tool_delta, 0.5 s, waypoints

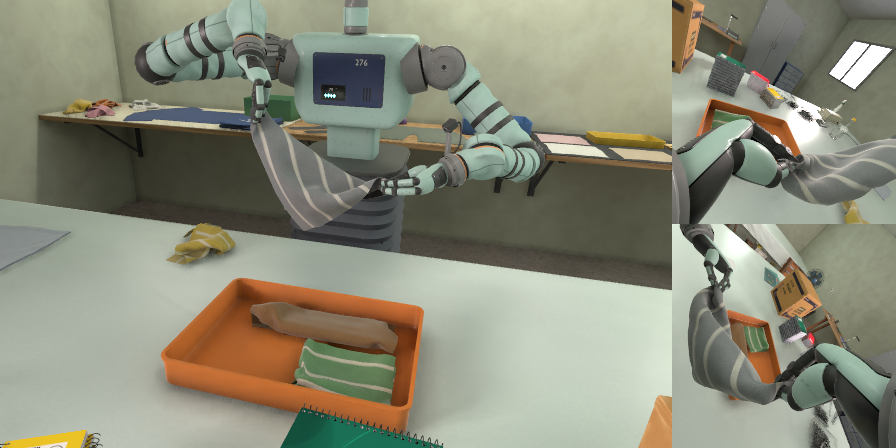R -148 125 861, -12 99 -6, 38 -1 -92, 0, tips 9 40 101, 17 36 103, 7 46 105. L 104 237 813, -91 26 33, 29 -19 94, 0, tips 12 -38 102, 18 -42 105, 8 -46 105. Base. Camera 470, 1 37 93, 100 -3 0

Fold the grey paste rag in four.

R492478535501527519500t509526483i498483489m496486493 L537523474495484521500t506473483i498519488m497512493 B500500500
